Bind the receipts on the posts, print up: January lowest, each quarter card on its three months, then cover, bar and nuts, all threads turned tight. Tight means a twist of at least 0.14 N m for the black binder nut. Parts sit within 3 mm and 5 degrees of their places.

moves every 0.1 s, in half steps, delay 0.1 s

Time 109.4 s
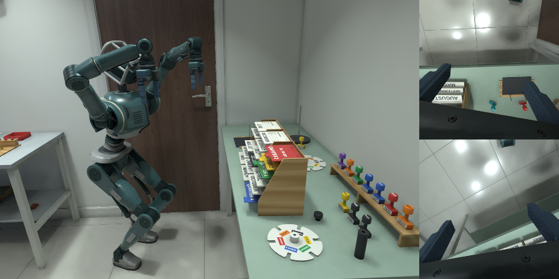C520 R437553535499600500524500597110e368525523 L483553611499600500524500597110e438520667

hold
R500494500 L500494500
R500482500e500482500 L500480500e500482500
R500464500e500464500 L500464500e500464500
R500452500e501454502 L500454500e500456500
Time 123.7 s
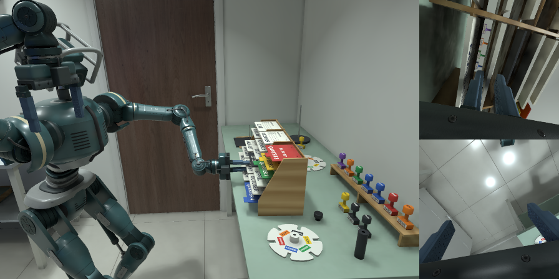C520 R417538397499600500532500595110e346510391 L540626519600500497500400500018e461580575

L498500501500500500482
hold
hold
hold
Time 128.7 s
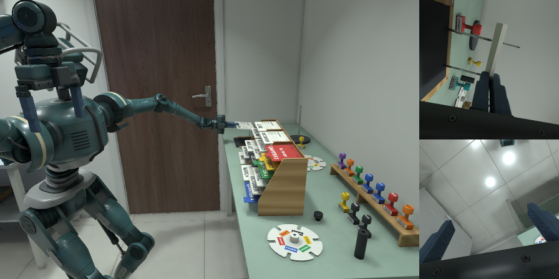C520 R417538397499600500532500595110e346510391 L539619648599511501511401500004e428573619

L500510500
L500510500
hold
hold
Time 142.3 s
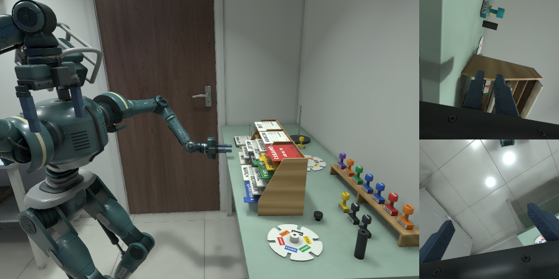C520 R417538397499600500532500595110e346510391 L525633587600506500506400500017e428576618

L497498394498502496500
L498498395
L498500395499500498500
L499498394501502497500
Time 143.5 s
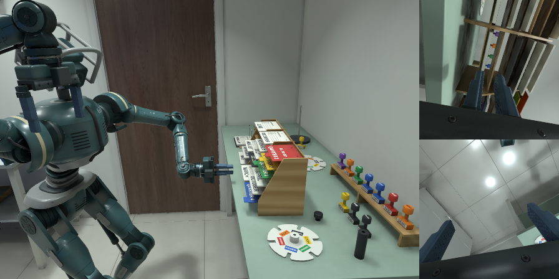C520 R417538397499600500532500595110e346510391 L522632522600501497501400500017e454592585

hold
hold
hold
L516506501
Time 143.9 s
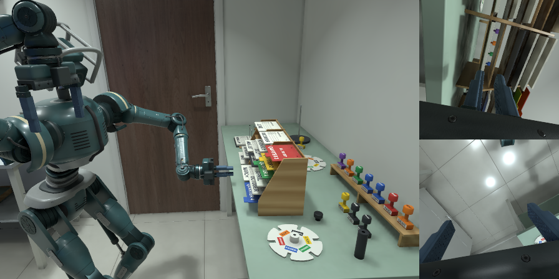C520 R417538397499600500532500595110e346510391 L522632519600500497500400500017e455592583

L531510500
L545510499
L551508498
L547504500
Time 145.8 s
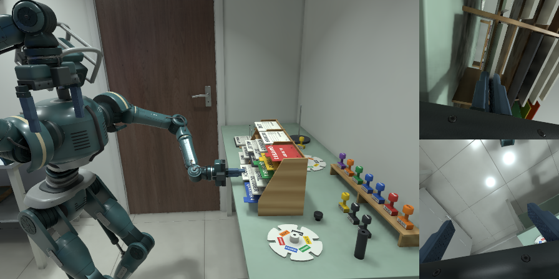C520 R417538397499600500532500595110e346510391 L533634519600500497500400500004e456593579

L414494500e487500527
L398494503e483506529
L398492512e482504530
L418488533
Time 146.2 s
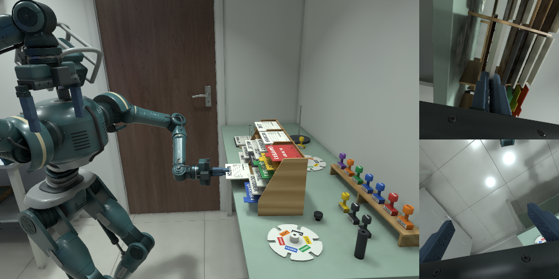C520 R417538397499600500532500595110e346510391 L514633520600501497501400500004e454593584

L442484557500500500500
L473480582501500502500
L495474599501498502500
L505472605
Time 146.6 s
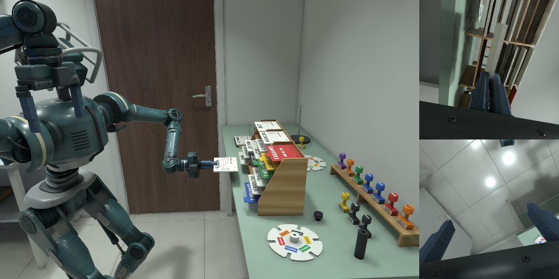C520 R417538397499600500532500595110e346510391 L505629534600502497502400500004e447590597

L507472605499500503500
L510472605499500503500
L512474606501498502500
L512476606501498502500
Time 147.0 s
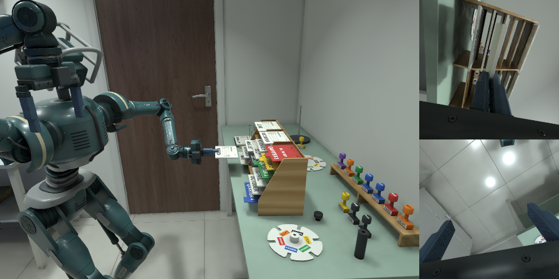C520 R417538397499600500532500595110e346510391 L507622560600504498504400500004e429577617

L515478607
L518482608499498503500
L521484606
L525486604501498502500
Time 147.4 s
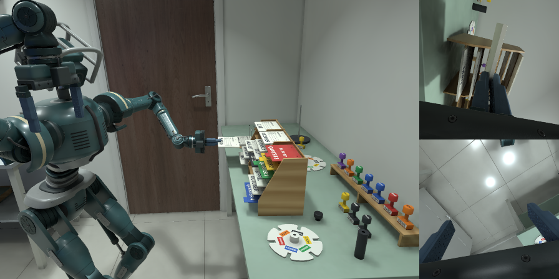C520 R417538397499600500532500595110e346510391 L511619580600505499505400500004e418570624

Re500502500 L526490606502498504500e455488514
L528492605500498504500
L532492605
L534496604499500503500
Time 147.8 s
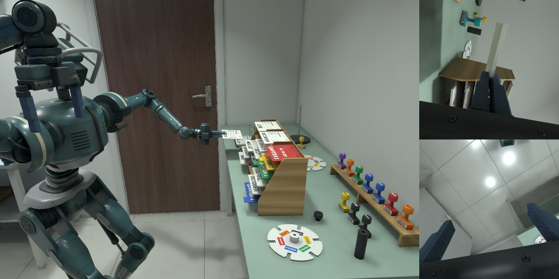C520 R417538397499600500532500595110e346510391 L518616602600508500508400500004e409567627

L537500602
L537500602501498502500
L539502601500498504500
L539500601500498504500
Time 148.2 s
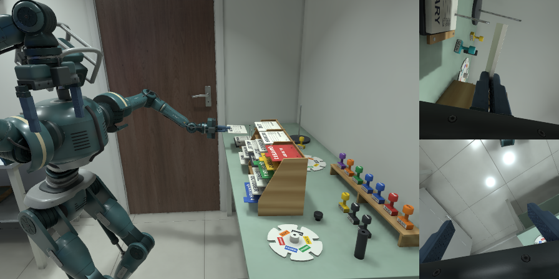C520 R417538397499600500532500595110e347510391 L526616624600509500509400500004e410567627

L538500600499498503500
L537502589
L533506573498498501500
L530510545
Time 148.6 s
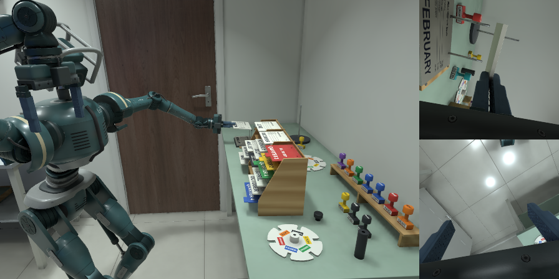C520 R417538397499600500532500595110e347510391 L535617644599512500512401500004e418570624

L525512518500500500500
L515508503
hold
L500500500
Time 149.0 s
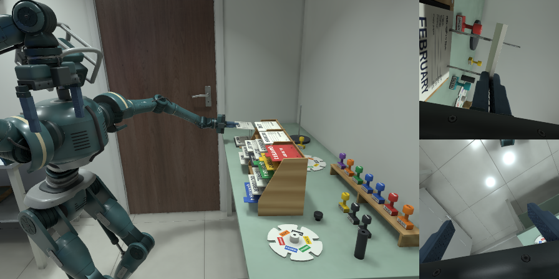C520 R417538397499600500532500595110e346510391 L539619649599512501512401500004e426574620

hold
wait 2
L499502498
L500506500500498500500
L500508500
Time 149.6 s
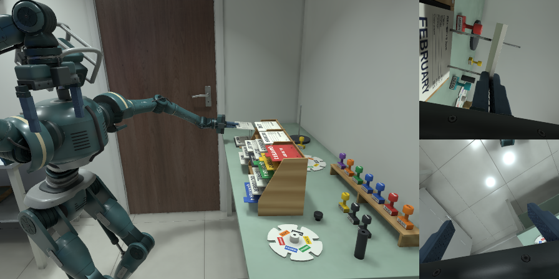C520 R417538397499600500532500595110e347510391 L539619648599512501512401500004e426574620

L500510500500500500500
L500508500
L500506500
hold
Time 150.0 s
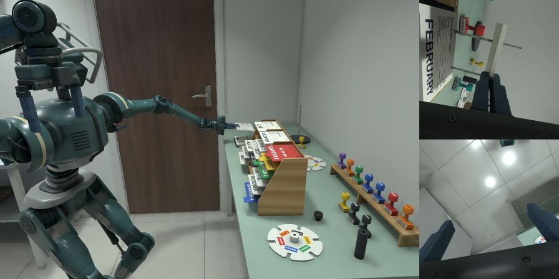C520 R417538397499600500532500595110e347510391 L539621649599512501512401500004e427575619

hold
hold
L500514500
L500532500
L500550500
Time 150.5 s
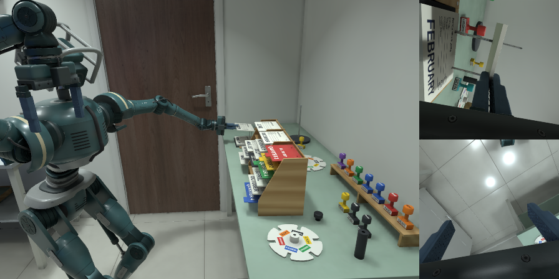C520 R417538397499600500532500595110e347510391 L539623649599512501512401500004e429577618

L502556499
L502550499
L499538498500500500529
L500522500
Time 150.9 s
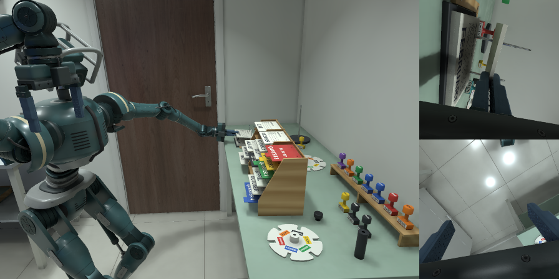C520 R417538397499600500532500595110e347510391 L539633648599512501512401500004e433584613

L500508500
hold
hold
hold
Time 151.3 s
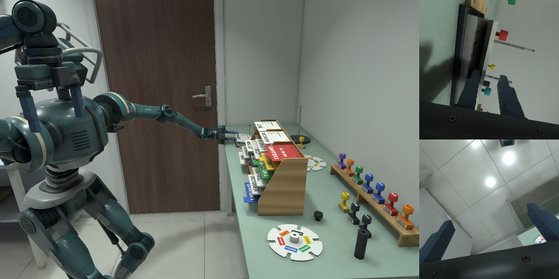C520 R417538397499600500532500595110e347510391 L539636648599512501512401500032e434587612

hold
hold
L487498500
L470496498e474464525
L453490488
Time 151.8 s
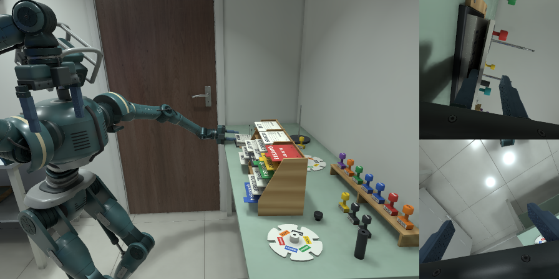C520 R417538397499600500532500595110e347510391 L538636648599512501512401500033e433586613

L447490471500500500482
L464486440
L488484412501502497500
L504484394
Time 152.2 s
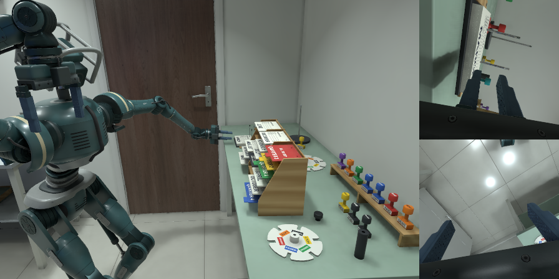C520 R417538397499600500532500595110e347510391 L528633642599512502512401500020e423575621

L506486391501502497500
L506486391
L506484391501502497500
L506484391
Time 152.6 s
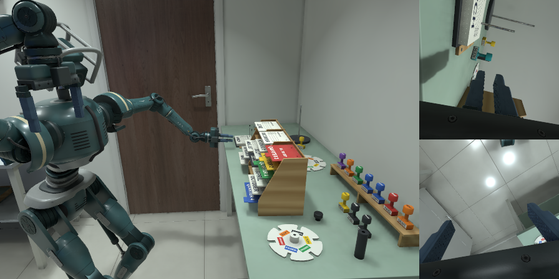C520 R417538397499600500532500595110e347510391 L529630619599510501510401500015e420572623

L506486391501502497500
L506484391
L506484391498502496500
L506484391
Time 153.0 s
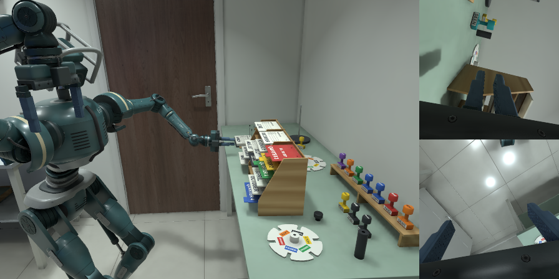C520 R417538397499600500532500595110e347510391 L529627596600509500509400500015e423574621

L505486392501500497500e543512475
L505484392501500497500
L506482391501502497500
L506486391501502497500
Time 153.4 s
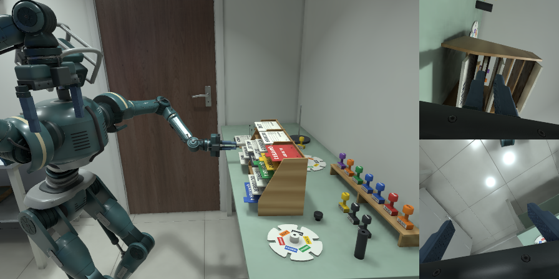C520 R417538397499600500532500595110e347510391 L530624572600507500507400500015e432577616

L506486391
L505486392499500498500
L505484392498500496500e554518443
L505484392e554516436
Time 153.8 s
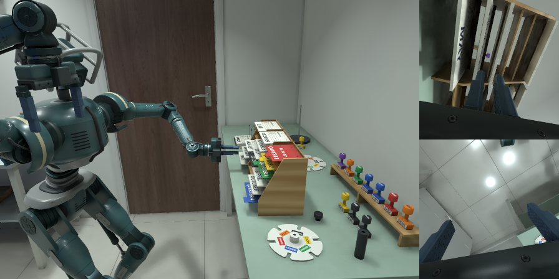C520 R417538397499600500532500595110e347510391 L531621548600505499505400500015e442582606

L506484391501502497500e552516430
L507484393e547516426
L506484393e543516422
L505486392499500498500e540516416
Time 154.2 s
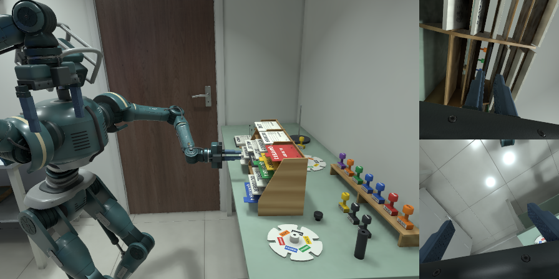C520 R417538397499600500532500595110e347510391 L531617525600503498503400500015e453585591

L505486392e535514412
L506486391501502497500e530512410
L505484392500502496500e524510407
L504486394e517508408
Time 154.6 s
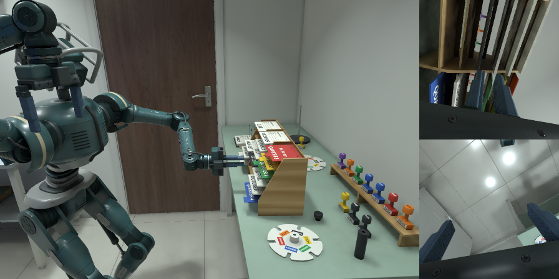C520 R417538397499600500532500595110e347510391 L532614501600502498502400500015e461588572

L504484403e511504413
L503490428
L503494453
L500498478499502498500
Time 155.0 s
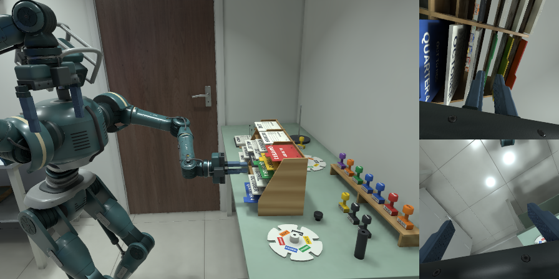C520 R417538397499600500532500595110e347510391 L533611480600501498501400500015e463590551

hold
L501502502500500500500
hold
hold
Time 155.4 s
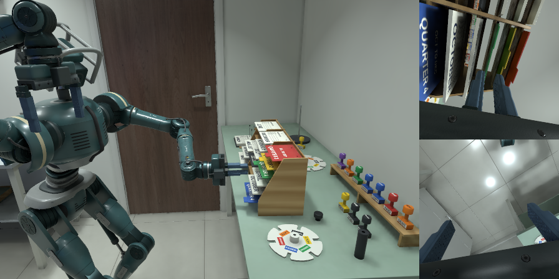C520 R417538397499600500532500595110e347510391 L533611478600500497500400500015e463590551

L509500500
L521500501
L533498499
L540500499
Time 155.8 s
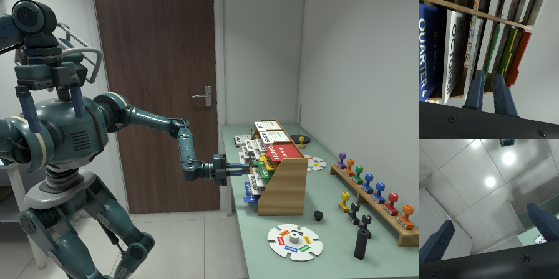C520 R417538397499600500532500595110e347510391 L535611479600500497500400500015e463590550

L542500498
L542500498
L534498500
L525500501
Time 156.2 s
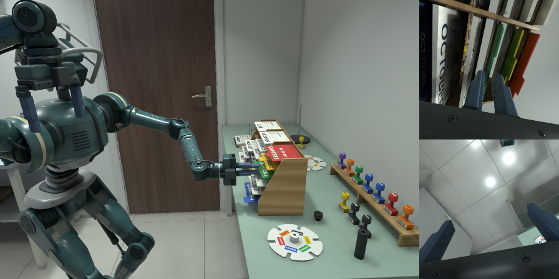C520 R417538397499600500532500595110e347510391 L545611478600500497500400500015e463589546

L513500500
hold
hold
L498500501500500500485
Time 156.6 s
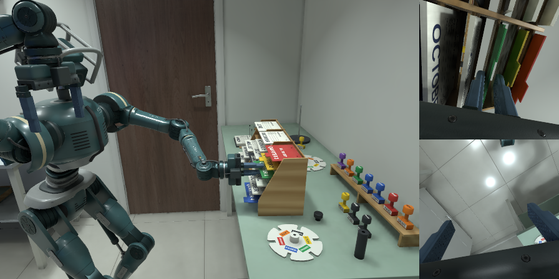C520 R417538397499600500532500595110e347510391 L547611478600500497500400500015e462589545

hold
L500500500
hold
hold
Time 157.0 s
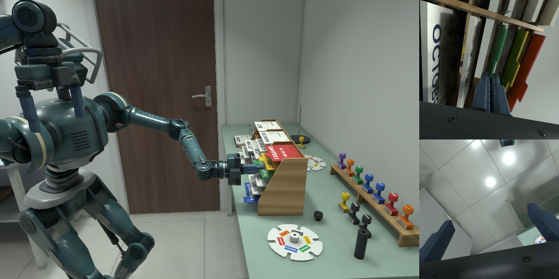C520 R417538397499600500532500595110e347510391 L547611478600500497500400500002e462589545

hold
L484498499e502492508
L466496500
L437494501
L413494502
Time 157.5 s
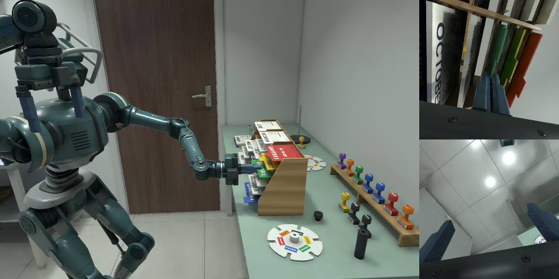C520 R417538397499600500532500595110e347510391 L544610478600500497500400500001e463589547

L399494505
L398494512e498504530
L415498535e497500542
L437498562e495496564
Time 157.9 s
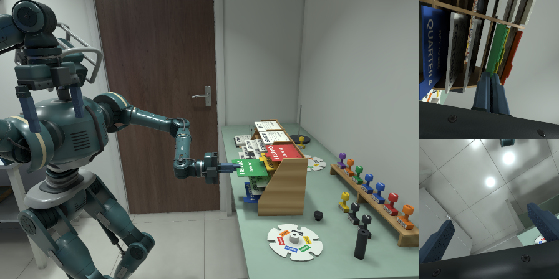C520 R417538397499600500532500595110e347510391 L523609480600500497500400500001e463590554

L466500587501498502500
L488500603
L497500612501498502500
L499502611e468476602
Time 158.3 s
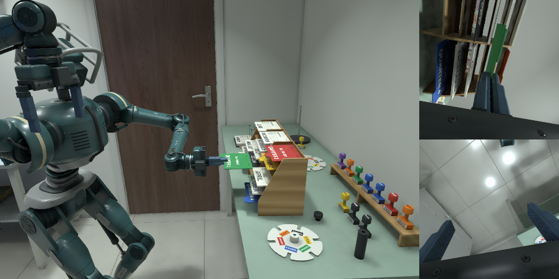C520 R417538397499600500532500595110e347510391 L515609497600501497501400500001e461589571

L499500611499500503500e459472600
L498500609e451472597
L501500610e443474590
L501500610501498502500e438472584
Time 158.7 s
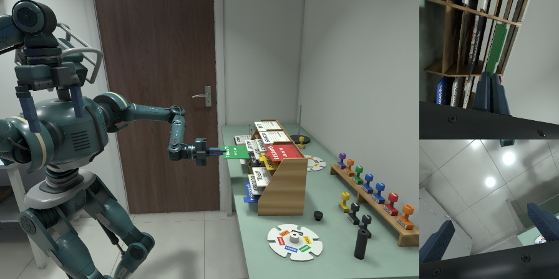C520 R417538397499600500532500595110e347510391 L515609521600503497503400500001e452583593

L501504610
L503502609501498502500
L505502610
L507502609499500503500
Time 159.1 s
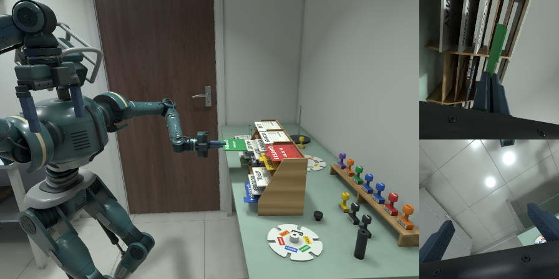C520 R417538397499600500532500595110e346510391 L516610545600505499505400500001e438577611

L510506610
L511506609501498502500
L513506608501498502500
L515506607
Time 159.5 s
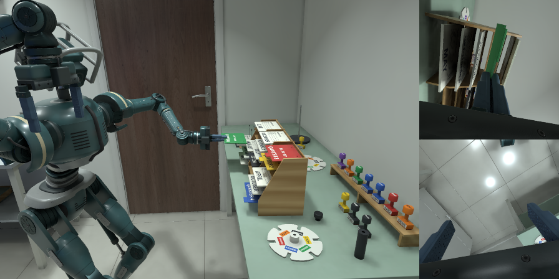C520 R417538397499600500532500595110e346510391 L519611571600506499506400500001e420570623

L518506608499500503500
L519508607
L519508607501498502500
L522510608502498504500
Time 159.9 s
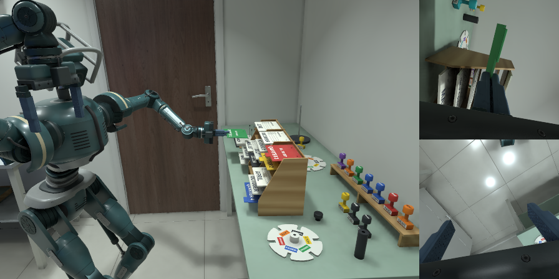C520 R417538397499600500532500595110e346510391 L523612591600508499508400500001e414568625

L524508607
L522508608499498503500
L521510606
L523510605
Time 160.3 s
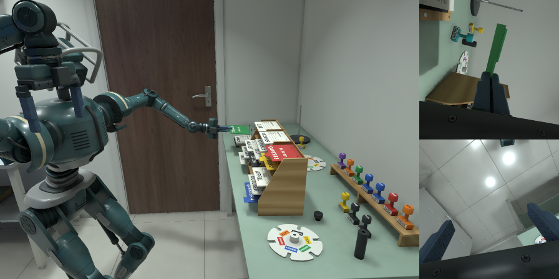C520 R417538397499600500532500595110e346510391 L529614617599510500510401500001e412567626

L523510605499500503500
L523510605
L523510596499498503500
L524512577
